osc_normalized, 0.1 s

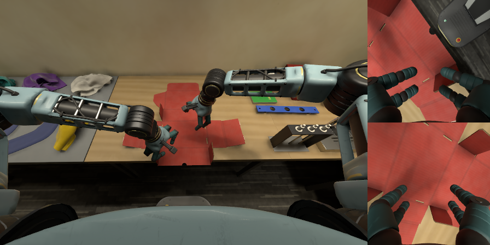R 476 -59 96, 12 19 -97, 89 41 19, 81, tips 19 -49 131, 19 48 131, -19 48 131, -19 -49 131. L 342 70 85, 11 -18 -98, -76 62 -20, 36, tips 19 26 111, 19 -26 110, -19 -26 110, -19 26 111. Base. Head -1 56. Camera 125 -1 585, 55 -1 -83, -1 -100 0

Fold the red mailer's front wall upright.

[0.051, 0.068, -0.060, -0.041, 0.053, -0.173, -0.45, 0.000, 0.000, 0.000, 0.000, 0.000, 0.000, 0.000, 0.000, 0.000, 0.000, 0.000, 0.000, -0.018, -0.016, -0.019, 0.024, 0.005, 0.144, 0.35, 0.000, 0.000, 0.000, 0.000, 0.000, 0.000, 0.000, 0.000, 0.000, 0.000, 0.000, 0.000, 0.000, 0.000, 0.000, 0.000, 0.000]
